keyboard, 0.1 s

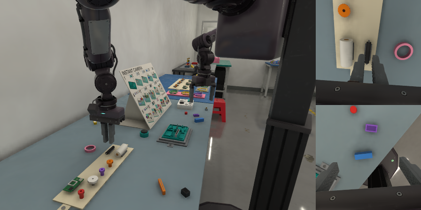R 233 275 972, 0 100 0, 93 0 37, 110. L -167 335 628, 0 100 0, -96 0 29, 13. Base. Camera 391, 1 31 95, 100 -3 0

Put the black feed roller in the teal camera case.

-
